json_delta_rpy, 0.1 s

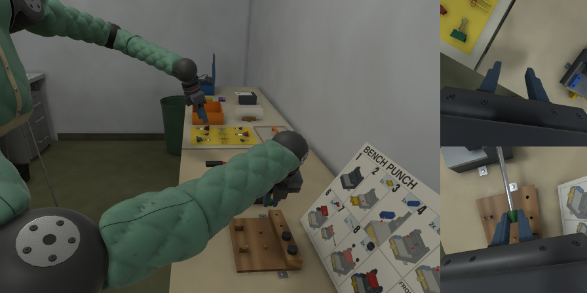R 829 38 887, -5 37 -93, 99 12 0, 15. L 600 505 964, 31 15 -94, 44 -90 0, 44. Base. Camera 700 -637 1349, -2 91 -41, 100 4 3

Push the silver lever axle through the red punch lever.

{"right": {"position": {"x": -0.3, "y": 2.6, "z": 0.1}, "grip": 0.00}}
